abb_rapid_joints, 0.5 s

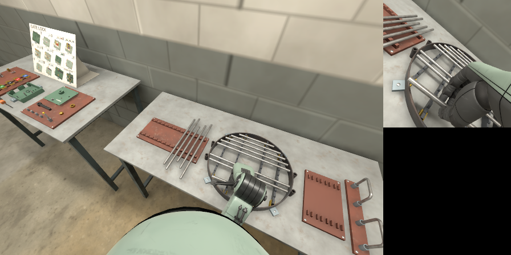R joints 42 -6 142 10 -103 -12, 382 -202 82, -5 3 -100, 91 -41 -5, 6, tips 19 42 148, 30 68 150, 8 67 150, -13 51 67. Torso joints 616. Head -3 49. Camera 108 -4 774, 66 -4 -75, -6 -100 0
MoveAbsJ [42.2,-6.3,141.6,10.3,-102.6,-12.4], vmax, fine, tool0;
g_MoveTo 6.0;
Set_thumb [19.4,42.5,148.2];
Set_index [30.1,68.1,149.7];
Set_middle [7.8,67.1,149.7];
Set_ring [-13.4,51.3,67.1];
Set_torso [616.4];
Set_head [-3.2,48.7];

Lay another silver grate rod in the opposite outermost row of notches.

MoveAbsJ [49.0,-9.6,140.8,10.5,-98.4,-14.2], vmax, fine, tool0;
g_MoveTo 0.0;
Set_thumb [20.5,66.5,139.2];
Set_index [28.1,56.3,145.1];
Set_middle [7.0,55.3,144.0];
Set_ring [-13.4,51.3,67.0];
